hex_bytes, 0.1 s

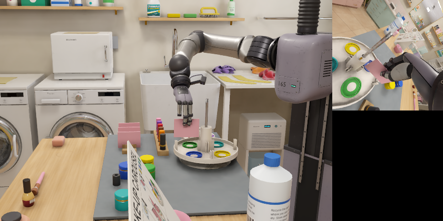R 67 342 1149, 0 100 -7, 9 -7 -99, 0, tips 13 33 105, 20 46 105, 5 45 105, -9 36 48. Base. Camera 486, 0 26 97, 100 -1 0

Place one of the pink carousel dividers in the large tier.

8098007FF800800800FFF800800800800800800800800800800800800800800800
